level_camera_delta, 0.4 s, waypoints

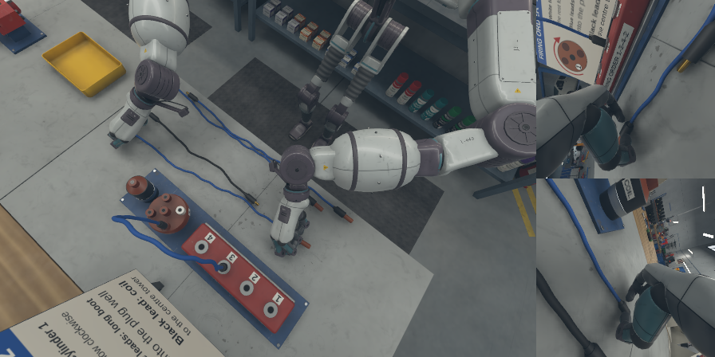R -400 709 402, -50 81 31, -52 0 -85, 13, tips 24 34 133, 26 82 136, 9 55 92. L 145 708 61, 50 80 -33, 54 1 84, 15, tips 24 -33 133, 26 -83 135, 9 -54 93. Base. Camera 719, 8 94 33, 100 -8 0

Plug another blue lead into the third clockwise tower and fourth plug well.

R501511500500500500501t500500500m500500499 L501511500500500500501t500500500i500500500m500500499 B500500500
